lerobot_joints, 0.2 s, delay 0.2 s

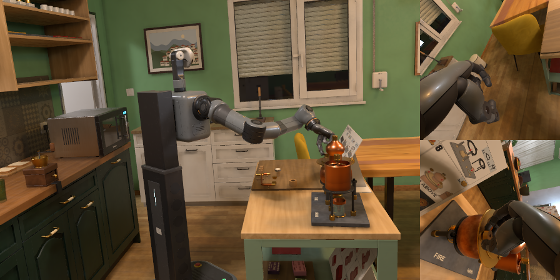R joints -12 71 6 105 24 -101 55, 383 -647 1005, -46 -26 -85, 49 -87 0, 20, tips 16 29 123, 25 65 124, 6 65 125, -13 42 57. L joints 10 37 10 126 39 -97 13, 522 352 1056, 0 0 -100, -100 9 0, 17, tips 17 -23 108, 26 -69 109, 6 -44 75, -13 -40 67. Torso joints 701. Base. Camera -1166 -1653 1464, 63 75 -20, 75 -65 -8
{"right_j1.pos": -11.7, "right_j2.pos": 70.7, "right_j3.pos": 5.7, "right_j4.pos": 105.3, "right_j5.pos": 24.4, "right_j6.pos": -100.6, "right_j7.pos": 54.9, "right_grip.pos": 21, "right_thumb_x.pos": 16.4, "right_thumb_y.pos": 28.8, "right_thumb_z.pos": 123.4, "right_index_x.pos": 25.2, "right_index_y.pos": 65.4, "right_index_z.pos": 123.9, "right_middle_x.pos": 5.6, "right_middle_y.pos": 64.8, "right_middle_z.pos": 124.8, "right_ring_x.pos": -13.4, "right_ring_y.pos": 41.5, "right_ring_z.pos": 57.0, "left_j1.pos": 10.1, "left_j2.pos": 37.4, "left_j3.pos": 9.7, "left_j4.pos": 126.0, "left_j5.pos": 39.2, "left_j6.pos": -96.8, "left_j7.pos": 13.2, "left_grip.pos": 17, "left_thumb_x.pos": 17.3, "left_thumb_y.pos": -23.3, "left_thumb_z.pos": 108.1, "left_index_x.pos": 26.0, "left_index_y.pos": -69.2, "left_index_z.pos": 108.7, "left_middle_x.pos": 5.6, "left_middle_y.pos": -44.0, "left_middle_z.pos": 74.7, "left_ring_x.pos": -13.1, "left_ring_y.pos": -40.4, "left_ring_z.pos": 66.5, "t1.pos": 700.6, "forward.pos": 0.0, "left.pos": 0.0, "turn_left.pos": 0.0}

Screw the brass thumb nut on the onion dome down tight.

{"right_j1.pos": -34.8, "right_j2.pos": 65.4, "right_j3.pos": 25.0, "right_j4.pos": 116.9, "right_j5.pos": 26.7, "right_j6.pos": -71.9, "right_j7.pos": 28.1, "right_grip.pos": 26, "right_thumb_x.pos": 16.4, "right_thumb_y.pos": 26.8, "right_thumb_z.pos": 123.4, "right_index_x.pos": 25.2, "right_index_y.pos": 68.4, "right_index_z.pos": 124.9, "right_middle_x.pos": 5.6, "right_middle_y.pos": 67.8, "right_middle_z.pos": 124.8, "right_ring_x.pos": -13.5, "right_ring_y.pos": 41.2, "right_ring_z.pos": 57.4, "left_j1.pos": 10.1, "left_j2.pos": 37.4, "left_j3.pos": 9.8, "left_j4.pos": 126.0, "left_j5.pos": 39.3, "left_j6.pos": -96.9, "left_j7.pos": 13.2, "left_grip.pos": 18, "left_thumb_x.pos": 17.4, "left_thumb_y.pos": -22.6, "left_thumb_z.pos": 108.1, "left_index_x.pos": 26.0, "left_index_y.pos": -68.7, "left_index_z.pos": 108.6, "left_middle_x.pos": 5.6, "left_middle_y.pos": -44.0, "left_middle_z.pos": 74.8, "left_ring_x.pos": -13.3, "left_ring_y.pos": -40.2, "left_ring_z.pos": 66.0, "t1.pos": 700.5, "forward.pos": 0.0, "left.pos": 0.0, "turn_left.pos": 0.0}
